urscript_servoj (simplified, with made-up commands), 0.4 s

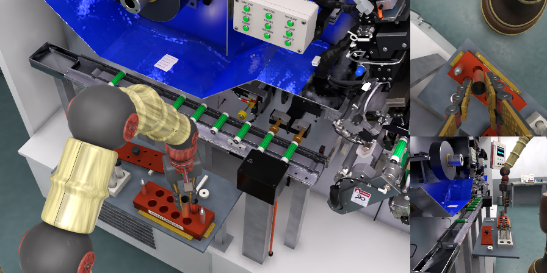R joints -24 9 36 102 0 33 -37, 470 201 153, -1 0 -100, -88 48 1, 23. Torso joints 259. Base. Camera -29 -457 1428, 42 47 -78, 73 -68 -2
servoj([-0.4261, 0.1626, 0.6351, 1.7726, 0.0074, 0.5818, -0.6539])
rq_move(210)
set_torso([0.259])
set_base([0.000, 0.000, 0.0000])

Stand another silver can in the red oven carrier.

servoj([-0.4252, 0.1943, 0.6612, 1.7641, 0.0053, 0.5243, -0.6602])
rq_move(219)
